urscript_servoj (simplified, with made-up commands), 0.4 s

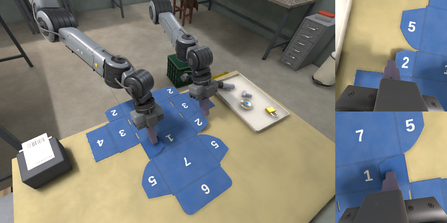R joints 39 -4 -27 47 -8 -64 35, 684 -69 25, 39 -1 -92, 0 -100 1, 0. L joints 31 -5 -10 61 10 -67 1, 683 163 40, 42 1 -91, 0 -100 -1, 0. Torso joints 487. Base. Camera 974 -210 555, -54 36 -76, 52 86 4
right: servoj([0.6856, -0.0703, -0.4787, 0.8276, -0.1409, -1.1116, 0.6048])
right: rq_move(255)
left: servoj([0.5341, -0.0788, -0.1748, 1.0597, 0.1819, -1.1675, 0.0105])
left: rq_move(255)
set_torso([0.487])
set_base([0.000, 0.000, 0.0000])

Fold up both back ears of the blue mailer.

right: servoj([0.6836, -0.0710, -0.4811, 0.8156, -0.1400, -1.0965, 0.6040])
left: servoj([0.5471, -0.0987, -0.2294, 1.1098, 0.2199, -1.2349, 0.0275])
left: rq_move(254)
